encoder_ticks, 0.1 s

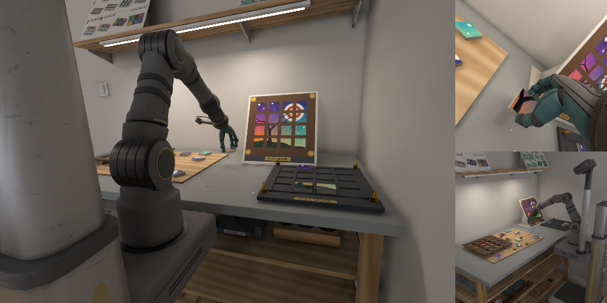R joints -3 19 1 101 -30 29 46, 567 9 78, 0 0 -100, 94 -33 0, 43, tips 13 10 104, 18 66 105, 3 67 105. Torso joints 436. Base. Camera -298 -327 273, 91 36 -22, 35 -93 -6
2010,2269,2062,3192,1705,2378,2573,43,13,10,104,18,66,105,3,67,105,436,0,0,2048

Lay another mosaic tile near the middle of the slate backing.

2211,2223,2132,3256,1863,2307,2279,29,14,23,102,18,57,104,3,62,104,436,0,0,2048
